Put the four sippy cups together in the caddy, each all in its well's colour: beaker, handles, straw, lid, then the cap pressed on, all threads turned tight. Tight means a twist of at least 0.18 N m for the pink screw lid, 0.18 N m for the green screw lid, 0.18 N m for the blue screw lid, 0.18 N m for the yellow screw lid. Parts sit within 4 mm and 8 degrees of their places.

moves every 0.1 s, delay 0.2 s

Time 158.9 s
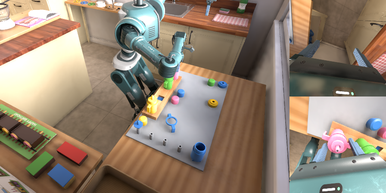C542 R551669508499600500532501405068e529619436 L619615618499600500531500595110e553564655

R500500500500445500500
R500500500500445500500
R500500500501446500500
R500500500501446500500
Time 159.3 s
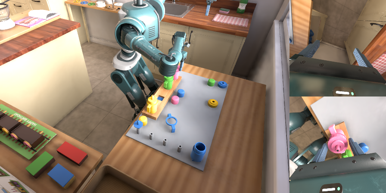C542 R551669508499600500590501456068e529617436 L619615618500600500531500595110e553564655

R500500500500445500500
R500500500500445500500
R500500500500445500500
R500500500500445500500e501494500
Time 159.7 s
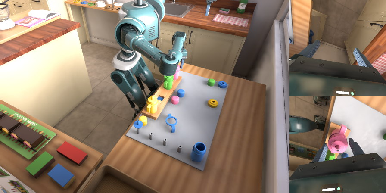C542 R551669508499600500595501532068e529616436 L619615618499600500531500595110e553564655

R500500500500445500500
R500499500500446500500
R500500500501447500500
R500500500500453500500
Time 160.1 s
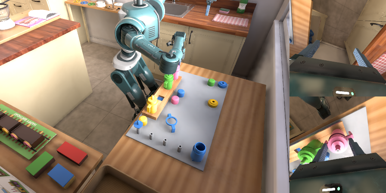C542 R551668508499600500545500589068e529614436 L619615618499600500531500595110e553564655

R500500500500464500500
R501500500500479500500
hold
hold
